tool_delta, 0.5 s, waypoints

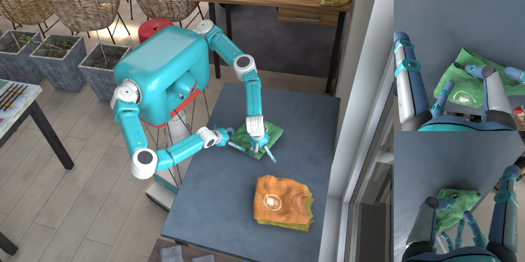R 0 1305 1125, 47 69 56, 58 -71 39, 27, tips 0 -20 123, 92 0 113, 0 20 123, -96 0 108. L 135 1315 1059, 13 97 22, -83 23 -51, 34, tips 0 24 123, 96 0 109, 0 -24 123, -93 0 112. Base. Camera 1369, -9 74 67, 99 12 0

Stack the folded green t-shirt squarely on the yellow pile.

R498476463521496500501t500500500i504500496m500500500r499500500 L513537486478510500501t500501499i501500500m500500500r496500497 B500500500
